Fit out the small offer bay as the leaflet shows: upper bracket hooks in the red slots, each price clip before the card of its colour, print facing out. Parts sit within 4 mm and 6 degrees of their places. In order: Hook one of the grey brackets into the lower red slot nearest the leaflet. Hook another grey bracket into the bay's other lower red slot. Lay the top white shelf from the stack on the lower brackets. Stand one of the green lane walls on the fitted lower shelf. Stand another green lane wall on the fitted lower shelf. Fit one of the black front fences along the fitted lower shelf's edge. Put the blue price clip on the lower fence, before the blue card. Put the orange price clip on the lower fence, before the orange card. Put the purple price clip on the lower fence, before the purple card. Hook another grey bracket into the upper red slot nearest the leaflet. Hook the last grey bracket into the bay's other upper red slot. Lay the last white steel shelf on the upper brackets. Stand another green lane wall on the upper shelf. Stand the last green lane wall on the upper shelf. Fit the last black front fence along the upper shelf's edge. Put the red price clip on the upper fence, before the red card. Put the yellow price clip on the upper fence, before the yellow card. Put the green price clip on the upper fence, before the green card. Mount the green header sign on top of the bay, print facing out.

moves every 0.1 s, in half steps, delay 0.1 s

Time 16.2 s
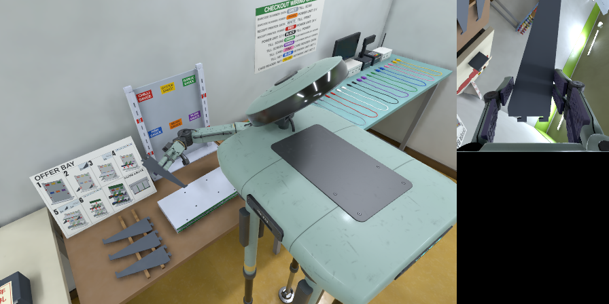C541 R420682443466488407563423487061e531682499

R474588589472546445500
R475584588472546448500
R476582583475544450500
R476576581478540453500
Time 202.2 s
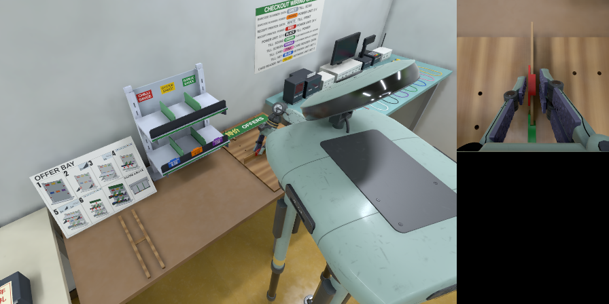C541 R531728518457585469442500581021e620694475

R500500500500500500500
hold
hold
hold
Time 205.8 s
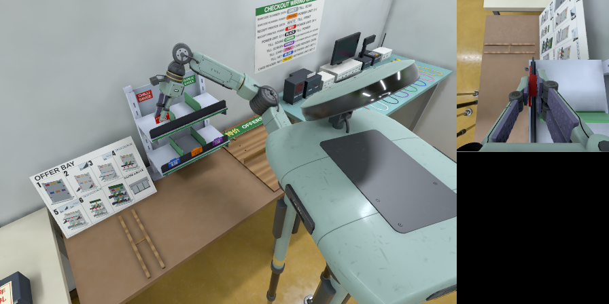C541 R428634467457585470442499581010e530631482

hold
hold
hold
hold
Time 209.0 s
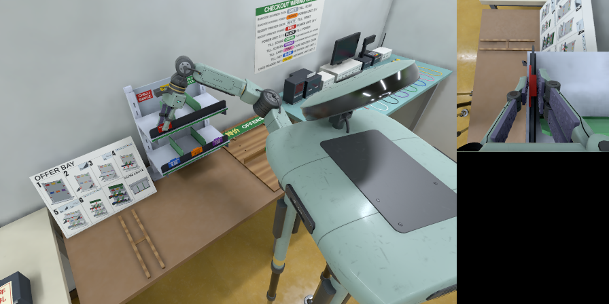C541 R428645468457585470441499581018e533637487

R500490500
R500462500
R508434500
R547428496503500497500
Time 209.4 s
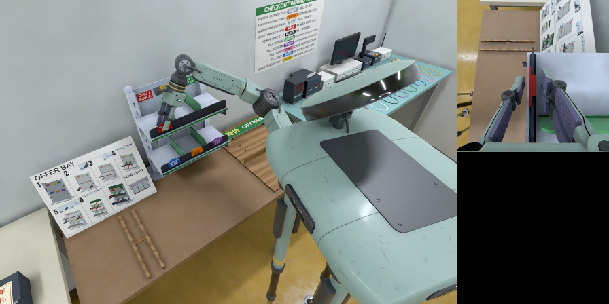C541 R428642468457585470441499581027e532635486

R588444495505500494500
R619462496505500491500
R636470498507500490500
R636482501507500490500
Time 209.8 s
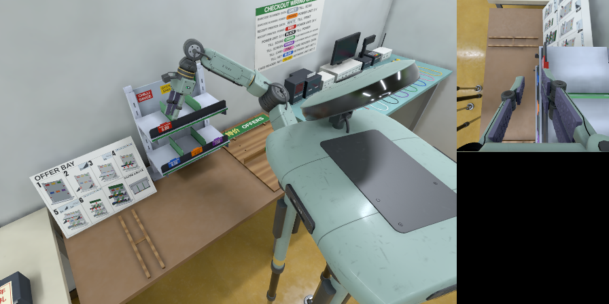C541 R443630467459587472441499581027e542629485

R634490507505500491500
R627504520502500491500
R619518532
R610536545
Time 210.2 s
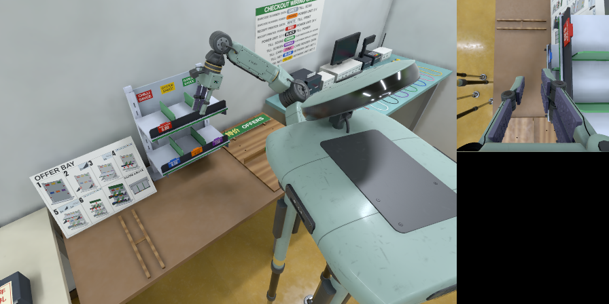C541 R470627469464590476442498581027e562629488

R599550557497500500500
R587564570495502503500
R584576580495502506500e598568502
R580582588495502506500e611548481
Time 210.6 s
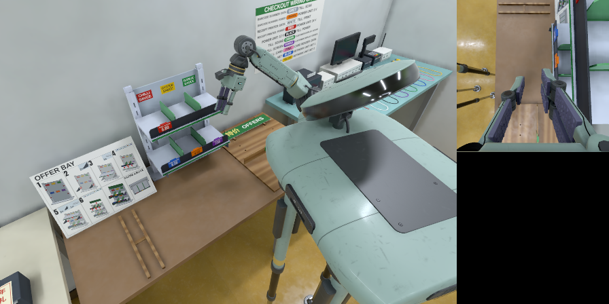C541 R490636479463589475443499582027e581641491

R578580586495502506500e599546476
R580580585496502507500e581564481
R577582582496502507500e572554476
R581584583496502504500e568550472
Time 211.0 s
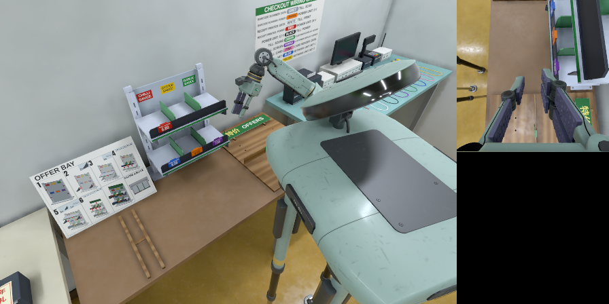C541 R506653497457586473444499583027e601653488

R582580579497502503500e551552479
R582580576497500503500e545538476
R583584575e542528474
R587582573499500501500e537532477
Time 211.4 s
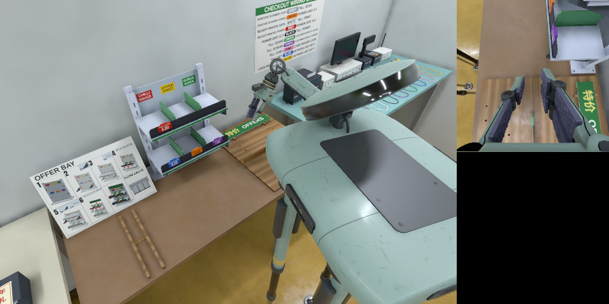C541 R523670514454584470444499583027e613663483

R589582569e533518476
R592586569e527516479
R591584566501498499500e515518489
R594582566503498497500e512508489
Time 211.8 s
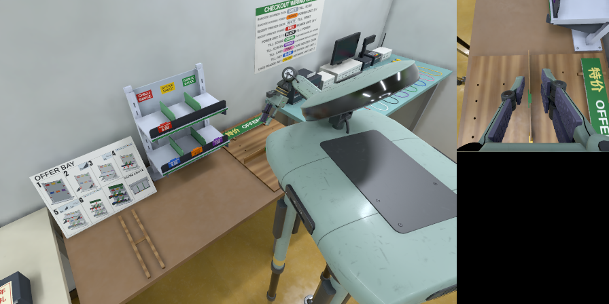C541 R541687528453583469444499583027e620668478

R594586560503498494500e504506498
R597584560503498494500
R594582557504496496500
R576572547
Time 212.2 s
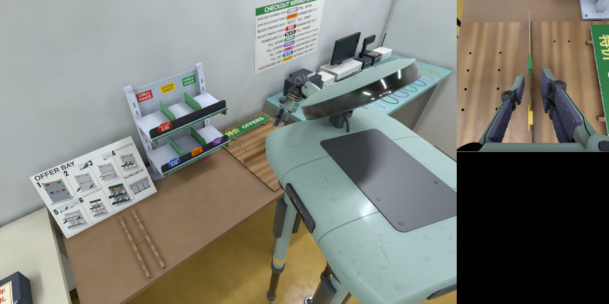C541 R561704541455584469443500582027e620670478

R554550535501498496500
R529526518
R510508507
hold
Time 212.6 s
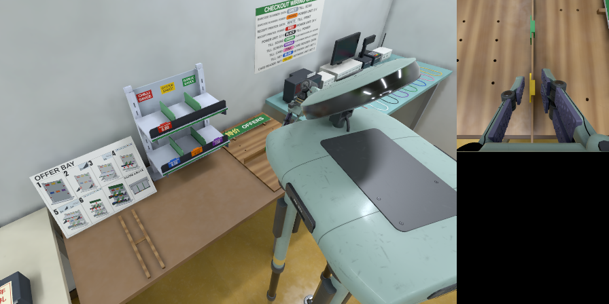C541 R573715549457584468441500581027e618674480

hold
hold
hold
hold
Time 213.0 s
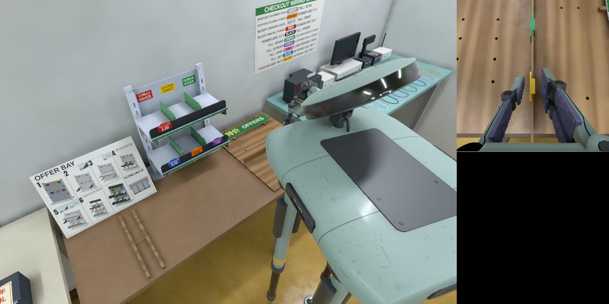C541 R573715549457585469441500581027e618674480

R497498500
hold
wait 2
R500526500500500500494
R500552497
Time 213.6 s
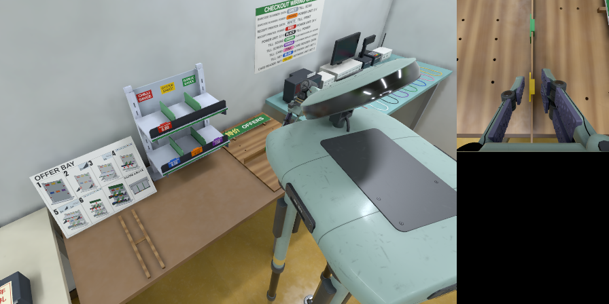C541 R573715549457585469441500581027e618674480

R500566497
R500558500
R500536500
hold
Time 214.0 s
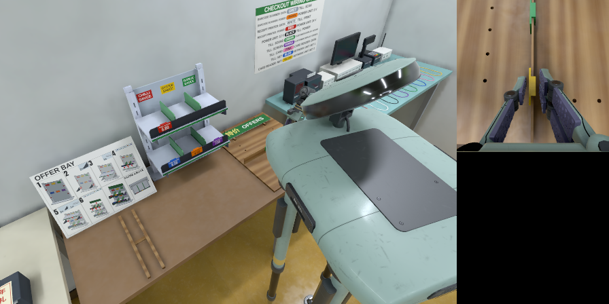C541 R573726548457585469441500581021e618680479

hold
R500500500503500500479
hold
R501500499500500500500
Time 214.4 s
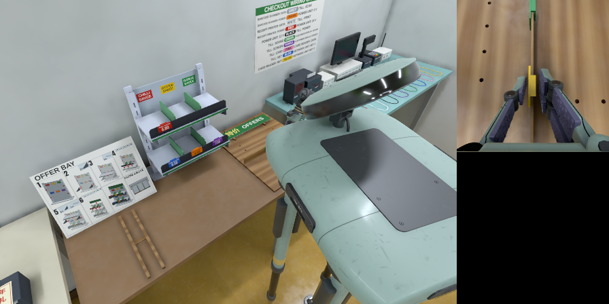C541 R573728548457585469441500581021e618680479

hold
hold
hold
hold
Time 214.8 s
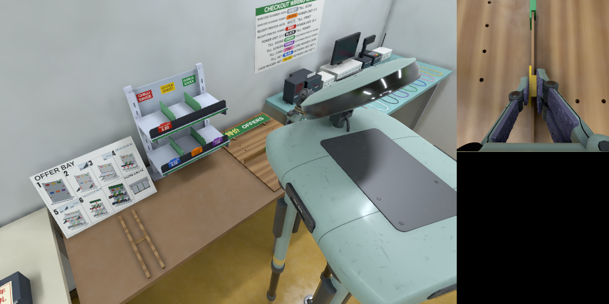C541 R573728548457585469441500581010e618681479

hold
R500474500
R497448500
R487434494
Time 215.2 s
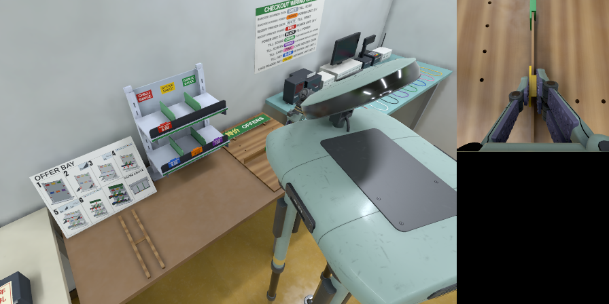C541 R573727548457585469441500581010e618680479

R471436485
R445434469501498499500
R420426455
R402422444
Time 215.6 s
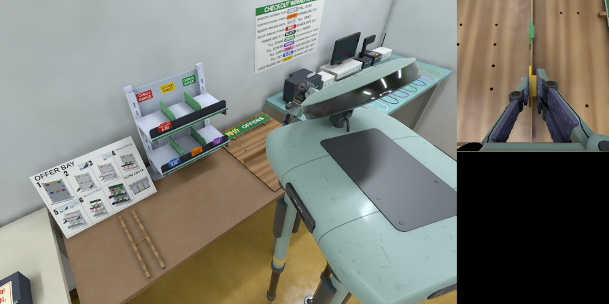C541 R567713545458585470441499581010e620674478

R402422444500500500500e500462497
R402422444
R403420443500500500500
R408420441
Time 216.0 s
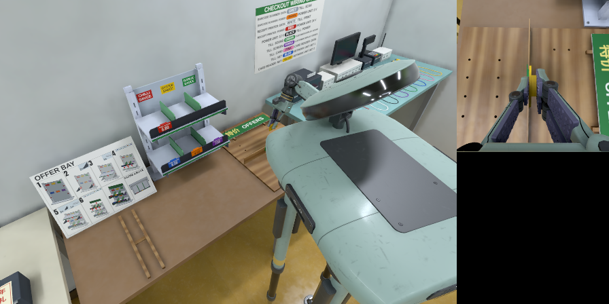C541 R547697534459587471441499581010e620666478

R410420441499502501500
R412418440
R412414437499502501500
R417416436496504502500e469444507
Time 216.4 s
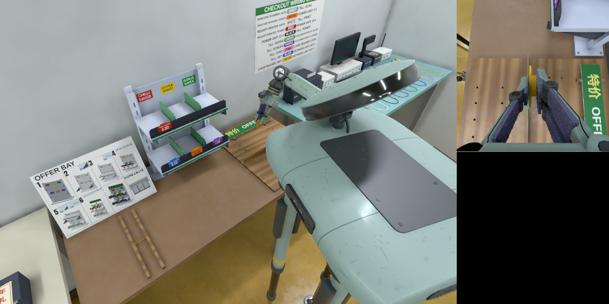C541 R529681521459587471441499581010e615657480

R417414434495504503500
R420414433495504503500
R418412432496504502500
R420414433496504502500
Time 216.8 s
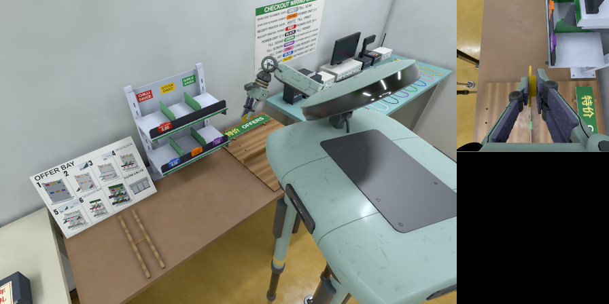C541 R512663508458586470444501583010e608646482

R419414435496504502500e441456512
R414416437496504502500e429468519
R412424442e416482527
R401432452497500503500e404480526
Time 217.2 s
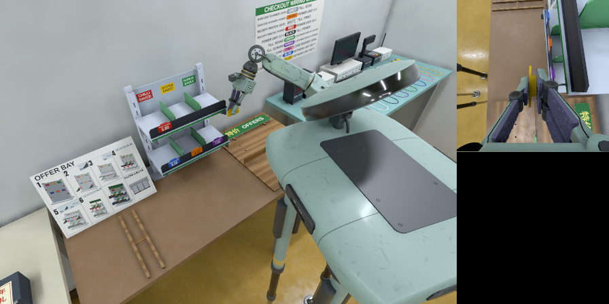C541 R495646494457585469446503584010e596636484

R393446463500498503500e391488526
R383460475503496503500e379484518
R375470484506494503500e370490513
R382482491506494503500e377496505
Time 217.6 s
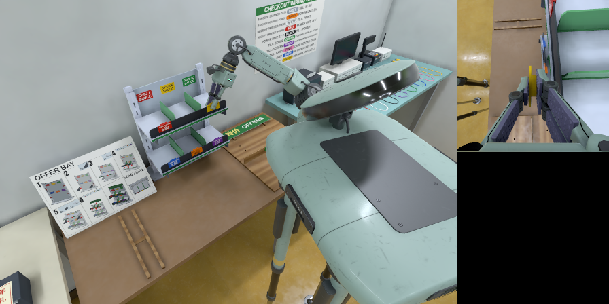C541 R474634486457584468444503583010e573633489

R401496494506496503500e399500498
R436516499e446508500
R470530500503500503500e486514506
R492526503e506514508
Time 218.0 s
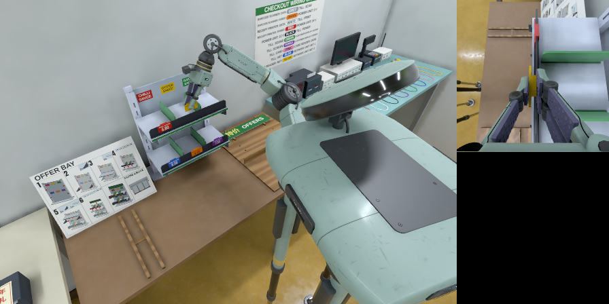C541 R454632484458585469442500581010e552632489

Re504506504
hold
hold
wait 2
R501502501
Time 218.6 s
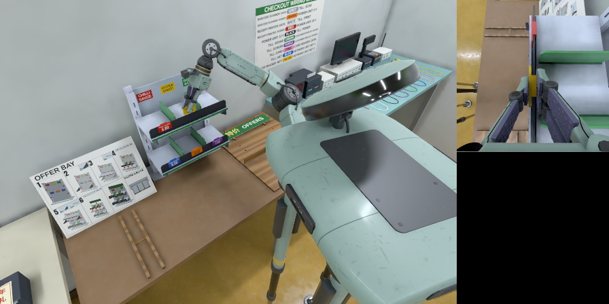C541 R452635484457585470442499581010e553634490

hold
hold
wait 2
R500504500
R500508500499500499500
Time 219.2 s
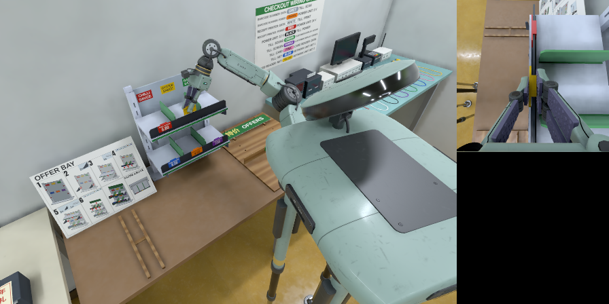C541 R453636485457585470442499581010e553634490

R499510501
R499510501
R499510501
R499510501
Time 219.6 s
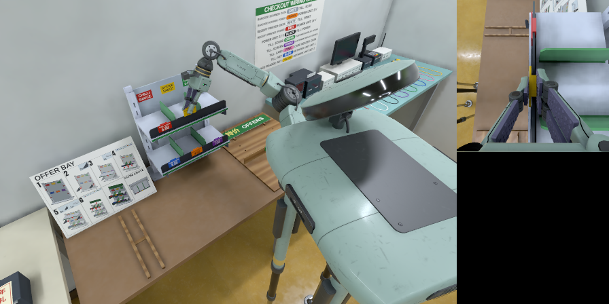C541 R452638485457585469442500581010e553635490

R499512501
R500512500
R500512500
R500512500
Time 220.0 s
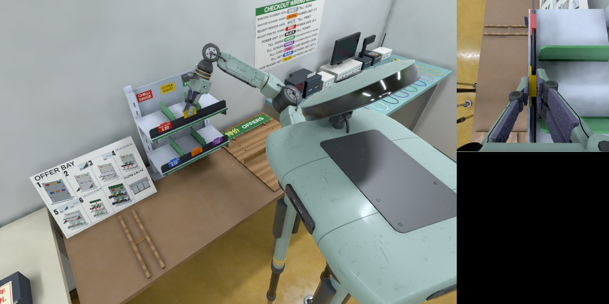C541 R452640485457585469442500581010e554636491

R500512500
R500512500
R500512500
R500512500
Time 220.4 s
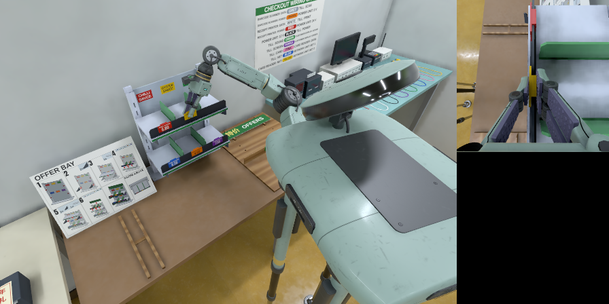C541 R452643485457585469442500581010e555637492

R500512500
R500508500
hold
hold
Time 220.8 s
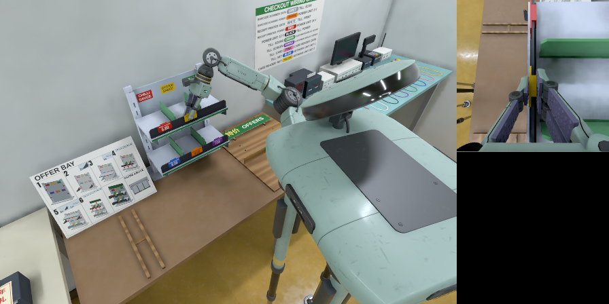C541 R452644485457585470442500581010e555639492

R500500500500500500517
hold
R500498500
R500490500
R500464500
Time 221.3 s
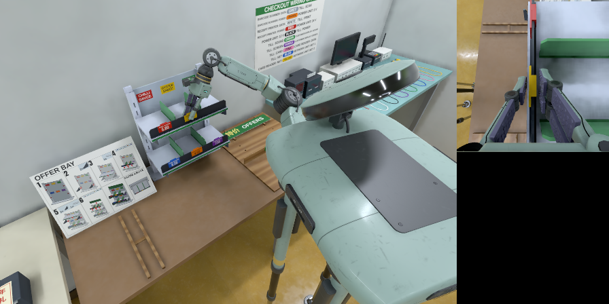C541 R452644485457585470442500581023e555639492

R508436500
R544432496499498499500
R583448497496498499500
R615470501492500500500
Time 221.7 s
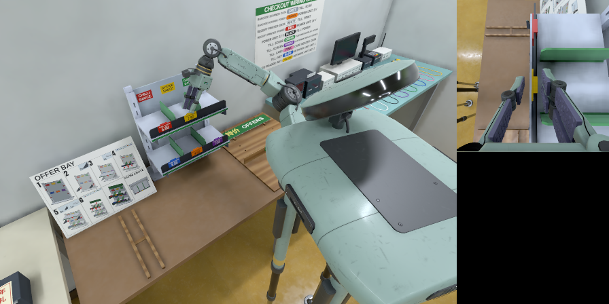C541 R455634485457585469441500581027e555633490

R626490503490500499500
R618518512493498499500
R606546523
R588576536497498497500
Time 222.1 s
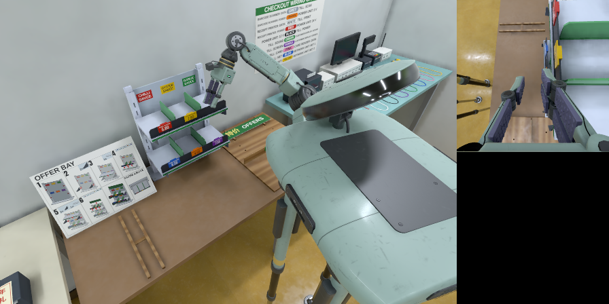C541 R479631485457583465441504581027e574637491

R579596544
R573610550500498497500
R569610552503498497500e580558486
R569612552e580546477
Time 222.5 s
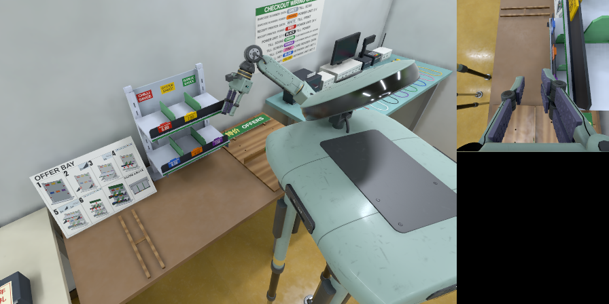C541 R496649494458583464441505580027e590652492

R571608550503500497500e572554476
R572606551e558564480
R575606554503500500500
R577604555503500500500e556558470
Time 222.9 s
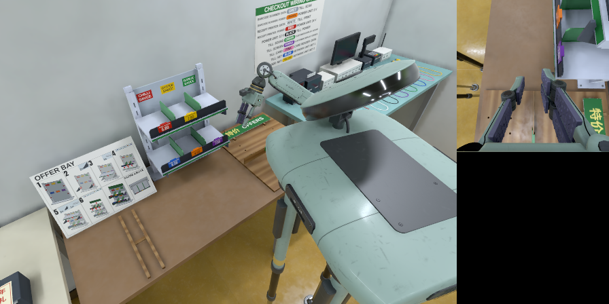C541 R510672504459584465440504580027e605664488

R577604555504500498500e556534464
R579602555504500498500
R582600558
R581594557504502501500
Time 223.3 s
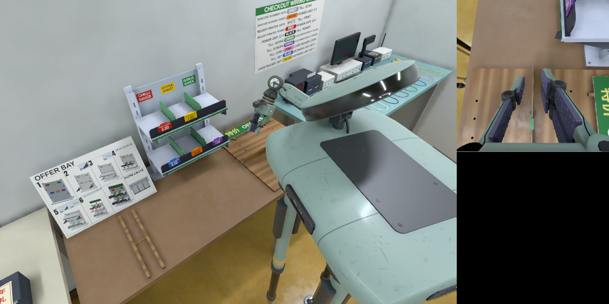C541 R526693516459585467440502580027e615674482

R578592554
R565576545
R550558534503500500500
R526528518
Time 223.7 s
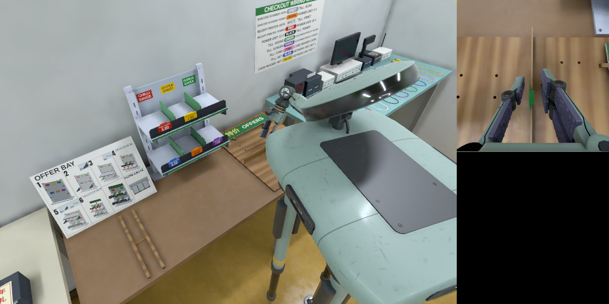C541 R542712527458585468441501581027e620684477

hold
R500500500
hold
hold
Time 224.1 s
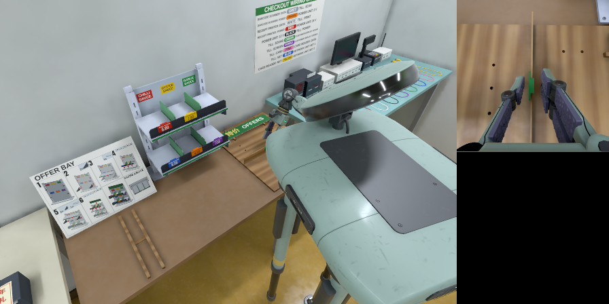C541 R545715529457585469441500581027e621686476

hold
hold
R499498499
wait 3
R499526499499502501494
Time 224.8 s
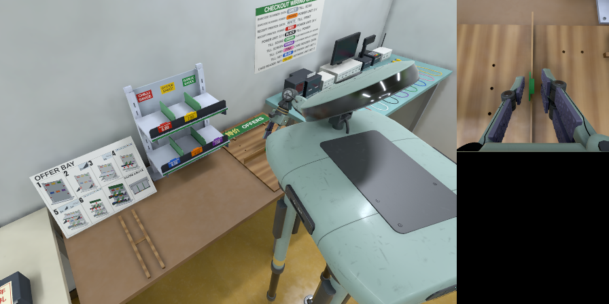C541 R545715529458585469441500581027e621686476

R500552497
R500568497
R500558500
R500534500
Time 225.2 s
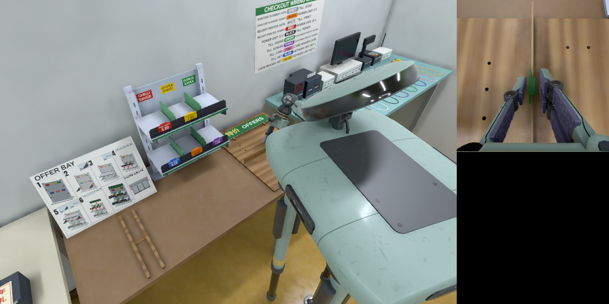C541 R545724528457585469442500581021e622691475

hold
hold
R500500500500500500479
hold
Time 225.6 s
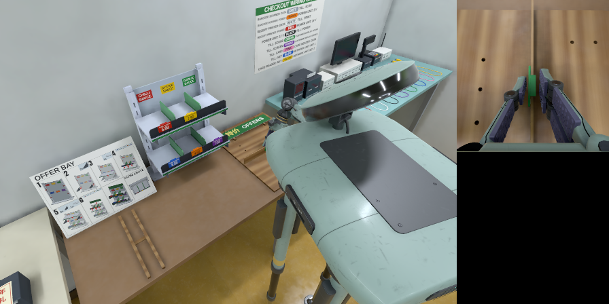C541 R545728528457585469442500581021e622693474

hold
hold
hold
hold
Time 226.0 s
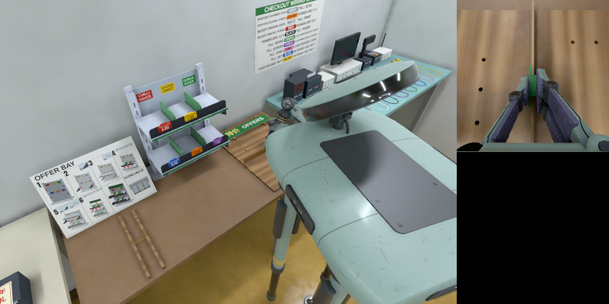C541 R545728528457585469441500581010e622693474

hold
hold
R500474500
R499450501
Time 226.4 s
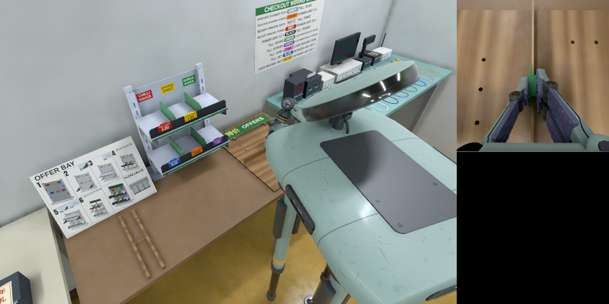C541 R545728528457585469441500581010e622693474

R493432496
R481430488
R459420474501500501500
R441408461503500500500
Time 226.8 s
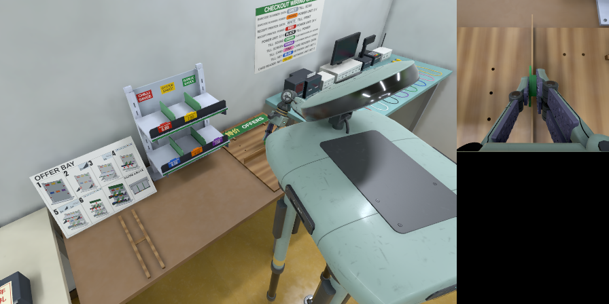C541 R542714527457585469442500581010e621687476

R432400453
R432398447501500501500
R437402444e485444516
R442400439503500503500e484438512
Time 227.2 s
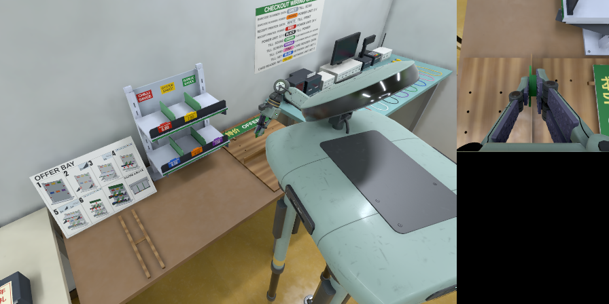C541 R529694517457586471442498581010e619677479

R446398435e488440508
R452404430e482442508
R455398425501500501500
R458402422503500503500
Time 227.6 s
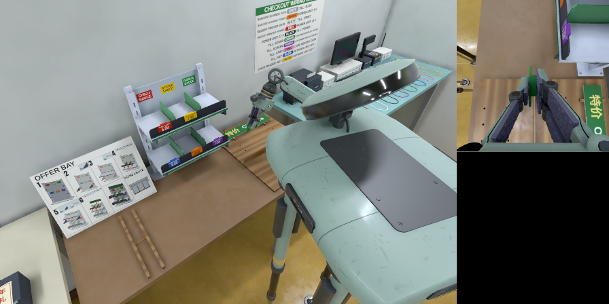C541 R518674503456586473442496581010e616664481

R458404427
R457408434
R448412453
R439418472
